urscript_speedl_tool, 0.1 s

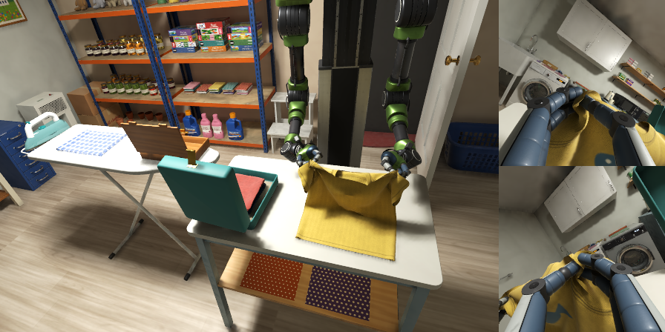R 144 645 868, -8 -22 -97, -90 44 -2, 0, tips 0 -10 144, 12 3 145, -12 3 145. L 410 645 773, -33 -22 -92, -79 -47 40, 0, tips 0 4 144, 12 -8 146, -12 -8 146. Base. Camera 846, -7 58 81, 99 12 0

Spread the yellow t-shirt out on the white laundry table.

speedl(in_tool([-0.060, 0.005, -0.086, -0.08, -0.26, 0.09]), a=5) # right
rq_move(255) # right
set_thumb([0.000, 0.000, 0.000]) # right
set_index([0.000, 0.000, 0.000]) # right
set_middle([0.000, 0.000, 0.000]) # right
speedl(in_tool([-0.048, -0.029, -0.080, 0.07, -0.17, 0.03]), a=5) # left
rq_move(255) # left
set_thumb([0.000, 0.000, 0.000]) # left
set_index([0.000, 0.000, 0.000]) # left
set_middle([0.000, 0.000, 0.000]) # left
set_base([0.000, 0.000, 0.00])
